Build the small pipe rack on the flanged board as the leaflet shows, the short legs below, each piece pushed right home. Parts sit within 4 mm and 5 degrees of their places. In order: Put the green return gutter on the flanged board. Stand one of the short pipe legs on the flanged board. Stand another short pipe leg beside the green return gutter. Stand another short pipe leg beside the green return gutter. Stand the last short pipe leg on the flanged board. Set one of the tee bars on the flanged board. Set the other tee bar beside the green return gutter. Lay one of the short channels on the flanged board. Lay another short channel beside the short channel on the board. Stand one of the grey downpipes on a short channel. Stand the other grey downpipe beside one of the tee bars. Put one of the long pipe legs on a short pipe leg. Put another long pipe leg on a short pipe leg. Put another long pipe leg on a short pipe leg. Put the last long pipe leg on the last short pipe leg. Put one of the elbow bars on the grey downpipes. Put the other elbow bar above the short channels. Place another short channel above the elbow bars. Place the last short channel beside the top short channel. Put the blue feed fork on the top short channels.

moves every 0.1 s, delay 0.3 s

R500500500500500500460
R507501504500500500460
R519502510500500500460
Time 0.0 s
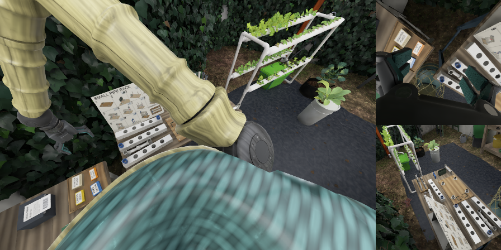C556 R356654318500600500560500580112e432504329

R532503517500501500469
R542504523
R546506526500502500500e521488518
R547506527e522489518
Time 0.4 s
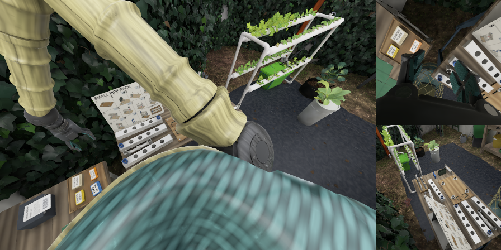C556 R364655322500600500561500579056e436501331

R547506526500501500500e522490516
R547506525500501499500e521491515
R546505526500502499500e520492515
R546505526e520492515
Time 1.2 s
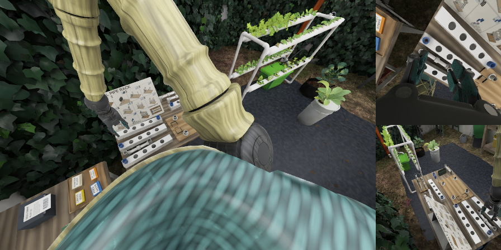C556 R407660347499600499565501576056e455492345

R546505525500502499500e521497515
R546505526e521498515
R547506526501502500500e522499515
R547506526501502500500e523500516
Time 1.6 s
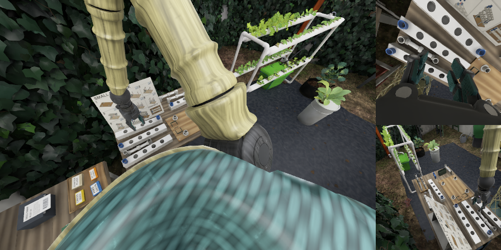C556 R425662357500600499567501575056e465491353

R546506526500502499500e524501516
R546505526500502499500e525502517
R546505526501502499500e528502517
R547505526501502499500e529503517
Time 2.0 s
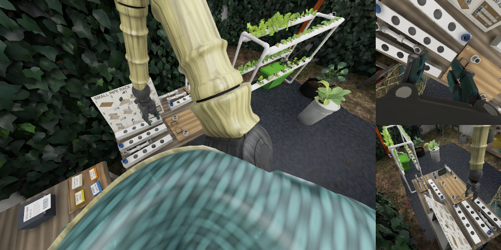C556 R448665370500600499569501572056e476491361

R547506525
R546506526500502500500
R546506526
R547505526501502499500
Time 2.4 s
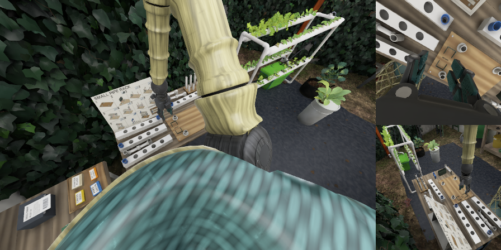C556 R469668381500600499571501571056e490492369

R547505526501502499500
R546505526501502499500
R547505526500502499500e551509512
R547505526500502500500e556510510
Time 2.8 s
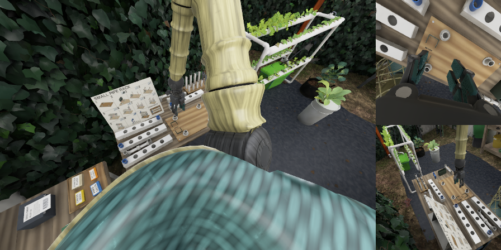C556 R487670391500600499573501569056e510495377

R547506526501502500500e554511507
R546505526501502499500
R545505526
R546505526501502499500
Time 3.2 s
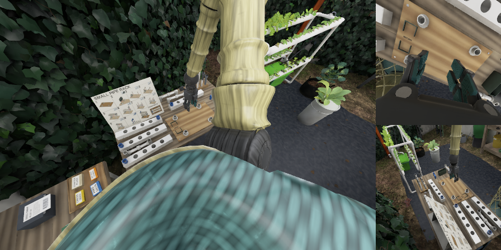C556 R507673403499600499575501567056e535500381

R547505526
R546505526500502500500
R546505525e534512497
R547505525501502499500e516508499
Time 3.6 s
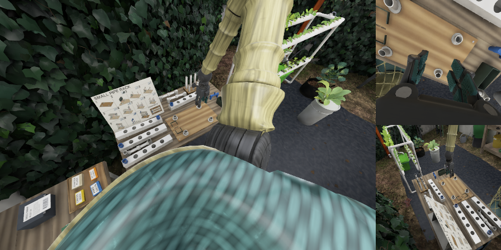C556 R530676416500600499576501564056e558506381

R546504526e509507501
R544504525501501499500e508508501
R545504525501502499500e508511503
R546505524e509515505
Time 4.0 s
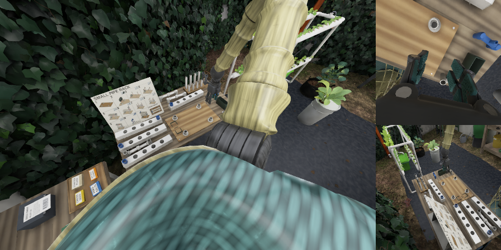C556 R548679425499600499578501563056e570511379

R541506522e508517506
R535510518500501500500e506520508
R524512512e504521509
R510511505e505519508
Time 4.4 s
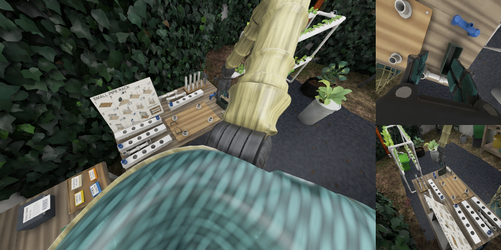C556 R567682435500600500579501561056e572516379

R501508499e505516506
R498504496501500499500e505515505
hold
hold
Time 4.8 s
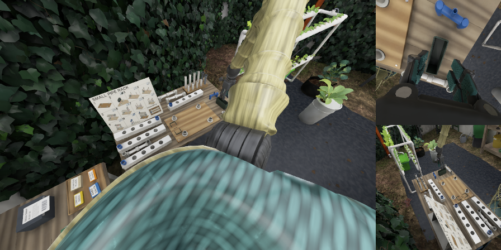C557 R572688436499600499579501561056e570520378

hold
R496496496
R495499496
R491508494
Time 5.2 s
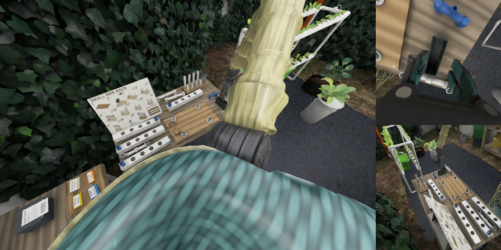C557 R569688433499600499580501561056e565517374

R489517493501501499500
R493522496
R497524499
R499523500
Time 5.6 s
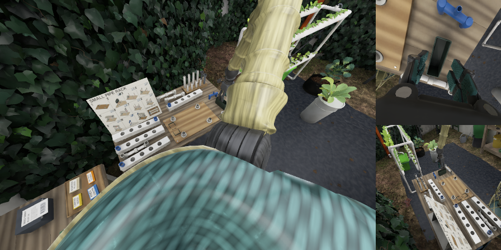C557 R566693430501600500580499560056e561518376

R499519500
R499512501
hold
hold
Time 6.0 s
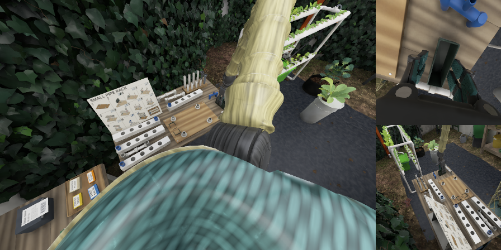C557 R567701431501600500580499560056e562527381

R499500499500499500478
hold
hold
hold
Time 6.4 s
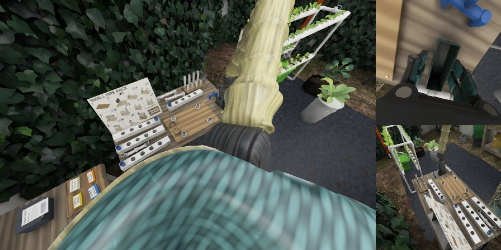C557 R567702432501600500580500560048e563528381

hold
R498500499500500500492
hold
hold
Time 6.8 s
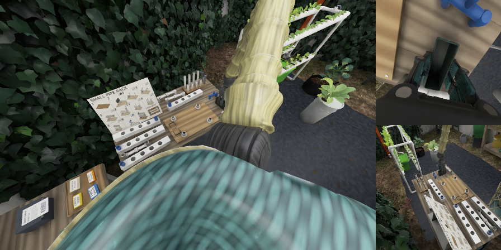C557 R568702432501600500580499560039e563528381

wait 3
R497500499
hold
hold
R497499499
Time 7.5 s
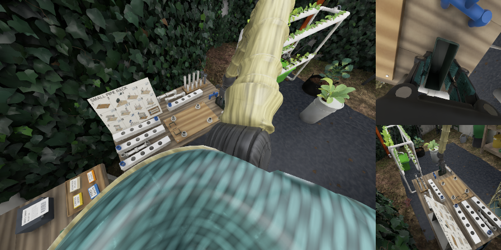C557 R567702432500600500580500560039e563528382

R494489496
R488478492
R473475484500501500500
R460478476500501500500
R453482472500501500500
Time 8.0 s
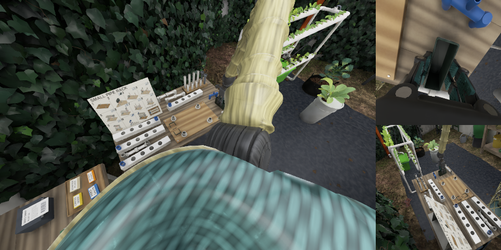C557 R566699431500600500580500560039e561523380

R451486470500502500500
R451488470
R452489471500501501500
R452491472499502501500
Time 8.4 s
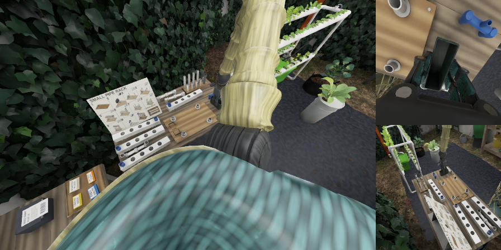C557 R549690420500600501581499558039e542512378

R453493473
R454493474499502500500
R455493475500502501500
R455495475
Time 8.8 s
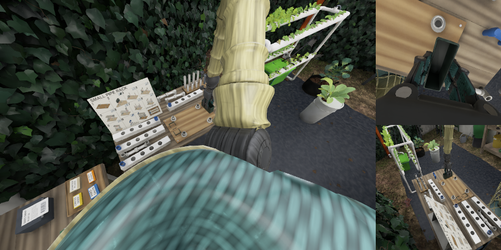C557 R529685409501600501583499556039e524506379

R458497476499501501500
R463501481499502501500
R470507485
R482510490
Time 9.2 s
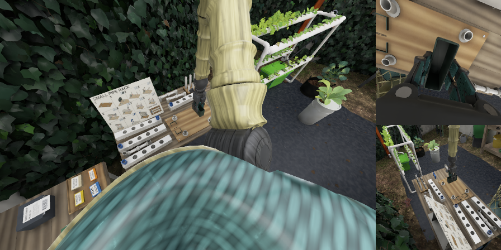C556 R513681402501600501584498555039e513504384

R491509494
R497506496
R499503497
R500501499
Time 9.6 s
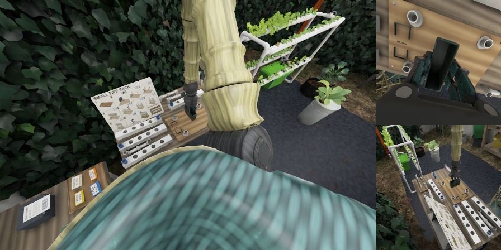C556 R502684395500600500585500553039e503506382

hold
hold
hold
hold
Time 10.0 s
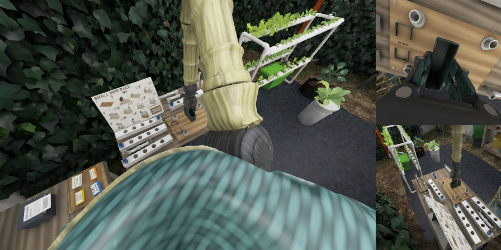C556 R502685396500600500585500553039e504508385

hold
hold
R501499500
R501498499
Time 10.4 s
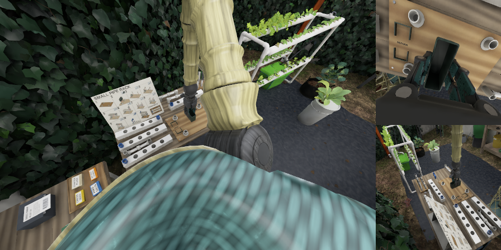C556 R502685396500600500585500553039e504508385

hold
hold
hold
R488501492499500503500
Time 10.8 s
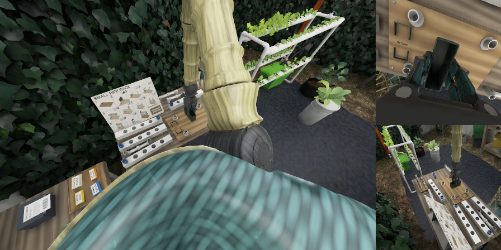C556 R502685396500600500585500553039e504507384

R476502483499500507500
R468502477499500510500
R463503473498500511500
R462505473498500511500
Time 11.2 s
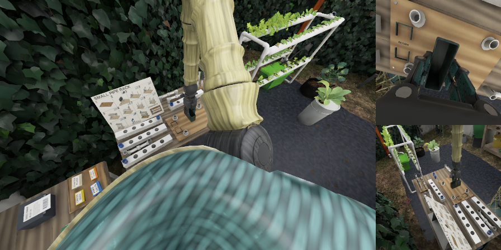C556 R498685393497600500585503553039e506508385

R465508475498500511500
R476513483498500508500
R488517491499500505500
R496517496
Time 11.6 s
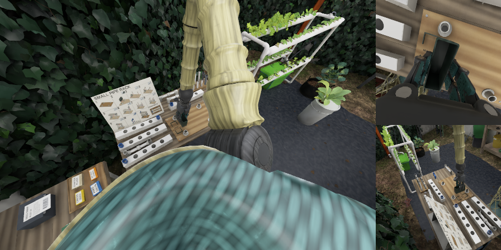C556 R483687383482598498583517553039e513513389

R499513499
R501508498
R502503496499500499500
R500502498495500497500
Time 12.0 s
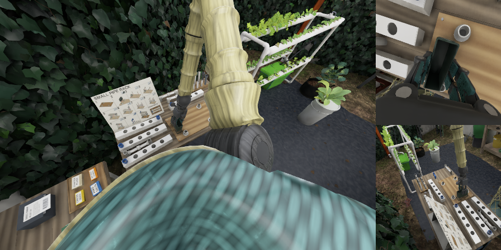C556 R478694379476597496582522553039e515521393

R498503501492500495500
R500503502495500495500
R502501502500500496500
R499500500503500494500
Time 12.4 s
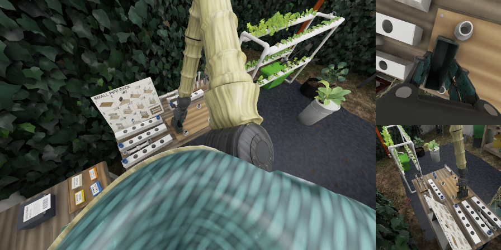C556 R478696379478597492583523552039e513523394

R495500498506500490500
R493503497507500488500
R492505496507500489500
R496503497504500493500
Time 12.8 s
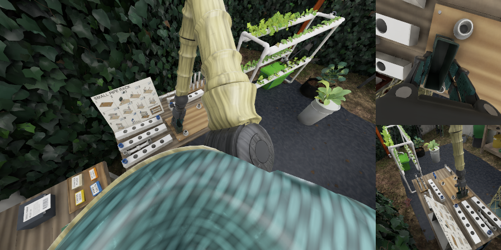C556 R477697380487599492584516551039e494520389

R499502498502500498500
hold
hold
R500502500501500501510
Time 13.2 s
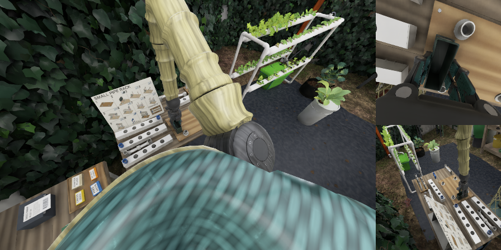C556 R476699379501600500585499552039e473521381

R499502500501500501509
R500501499
R501499500500500500500
R500499500
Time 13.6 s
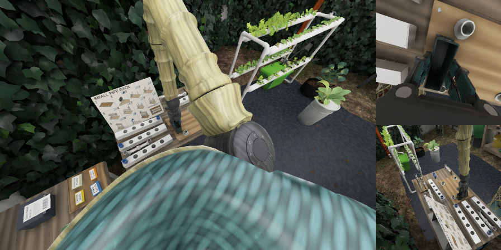C556 R476699379500600500585500552049e473521381

hold
hold
hold
hold
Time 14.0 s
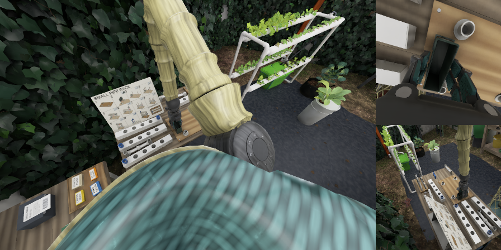C556 R475699379500600500585500552048e473521380

R500500499
R500500499
hold
hold
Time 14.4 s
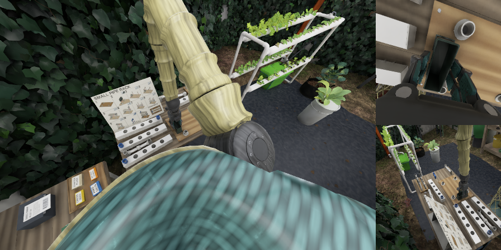C556 R475699379500600500585500552048e473521381

R500489500
R500477500
R500465499
R500457499
R500453499
R499454499
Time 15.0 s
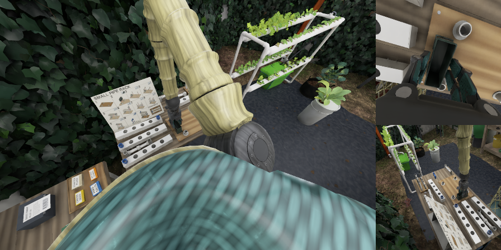C556 R476693378500600500585500552048e475512377

R500456500
R500460500
R500468499
R499478500
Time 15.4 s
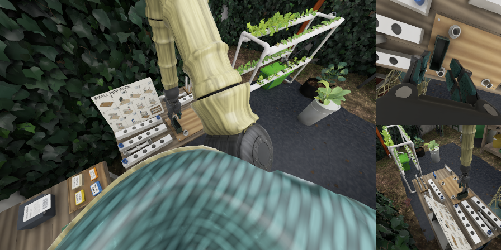C556 R475670378500600501585500552048e482493366

R500489500
R500497500
hold
hold
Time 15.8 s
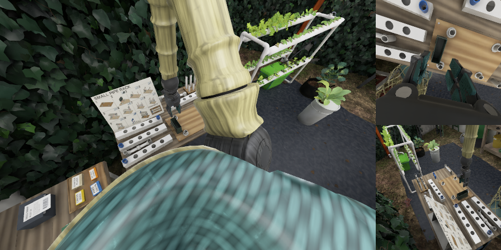C556 R475660379500600500585500552048e486484359

hold
B500500505
B500500515
B500500526
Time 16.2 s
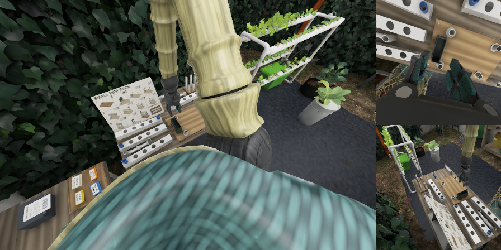C556 R475660378500600500585500552048e486484359

R498500499 B500500535
B500500544
R499499499 B500500553
B500500560
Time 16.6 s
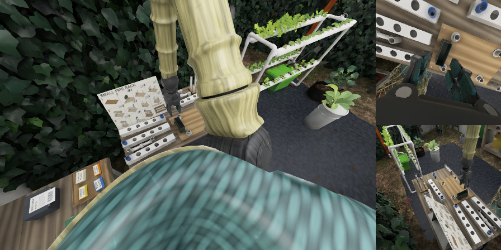C556 R475660378500600500585500552048e488484359

R498500499 B500500566
B500500572
B500500576
B500500578
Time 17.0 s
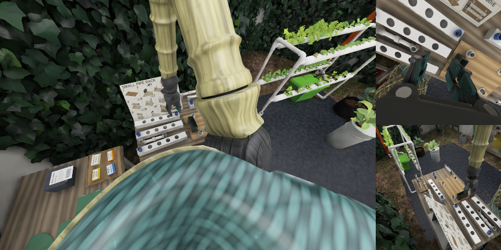C556 R475660378500600500585500552048e485484358

B500500579
B500500578
B500500576
B500500573
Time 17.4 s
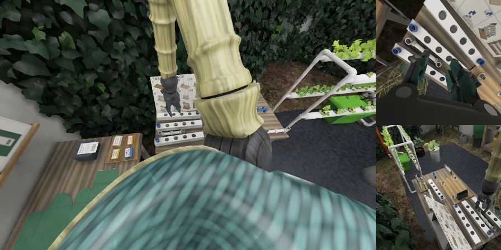C556 R475660378500600500585500552048e485484358

B500500569
B500500563
B500500556
R501499500 B500500548
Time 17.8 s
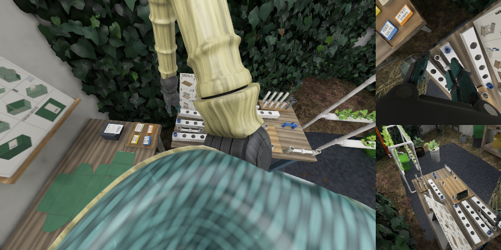C556 R475660378500600500585500552048e488484359

B500500539
B500500529
R501500500 B500500519
R502500500 B500500509
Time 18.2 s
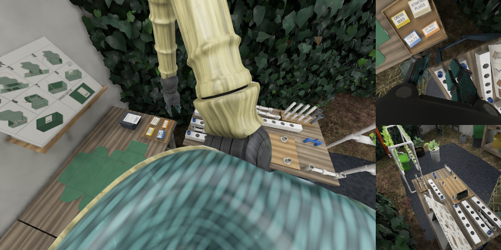C556 R475660378500600500585500552048e485484358

B495500502
B485500499
B473500499
B462500499
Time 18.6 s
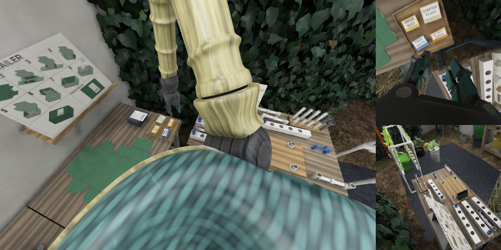C556 R476660378500600500585500552048e486484358

B453500500
B445500500
B440500500
B437500500
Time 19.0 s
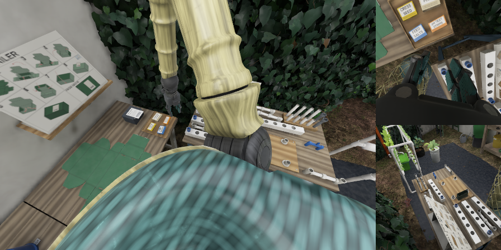C556 R475660378500600500585500552048e486484359

R501499499 B436500500
B438500500
B443500499
B450500499
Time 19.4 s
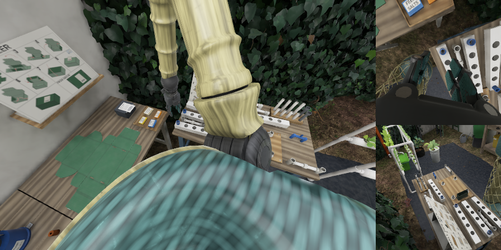C556 R475660378500600500585500552048e485484359

B459500500
B470500500
B482500500
B493500499
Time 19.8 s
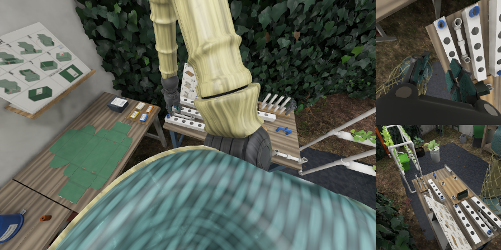C556 R475660379500600500585500552048e485484359

B499500494
B501500486
B501500477
R502499499 B500500469
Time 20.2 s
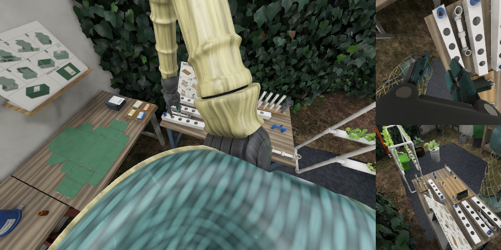C556 R476660378500600500585500552048e486484359

B500500461
R501500500 B501500453
B501500446
B500500440
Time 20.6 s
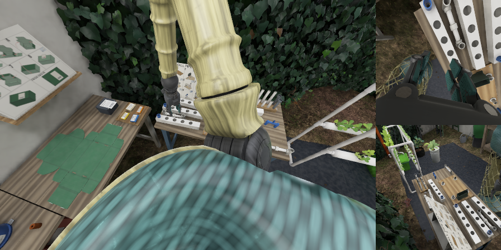C556 R476660379500600500585500552048e483484358

R501499499 B500500434
B500500429
B500500425
R500500500 B500500422
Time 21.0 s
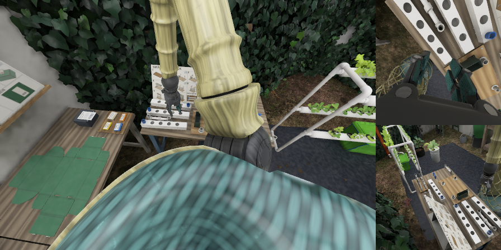C556 R476660378500600500585500552048e486484359

R501500500 B500500420
B500500419
B500500419
B500500419
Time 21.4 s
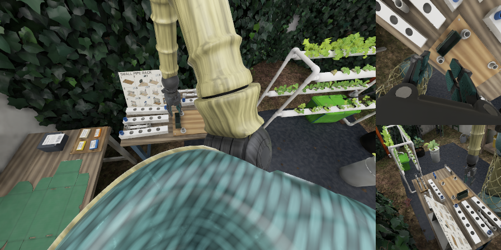C556 R476660379500600500585500552048e482484358

B500500421
B500500424
B500500427
B498500430
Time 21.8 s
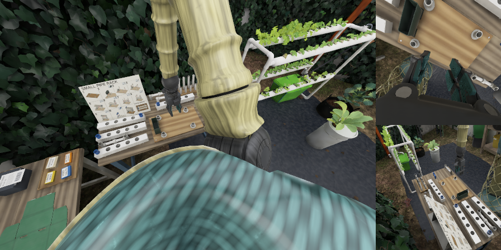C556 R476660379500600500585500552048e486484359

B498500436
B499500443
B500500451
R500498498 B500500458
